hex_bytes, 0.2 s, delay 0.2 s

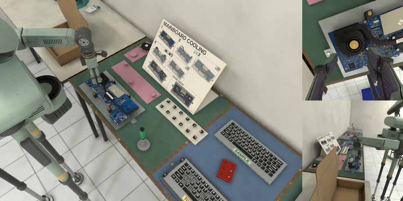R -297 899 818, 0 100 -2, 38 -2 -93, 62. Base. Camera 974, 0 81 59, 100 0 0

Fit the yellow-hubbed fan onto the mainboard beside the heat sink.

80880086B82581A80E7C5800800800
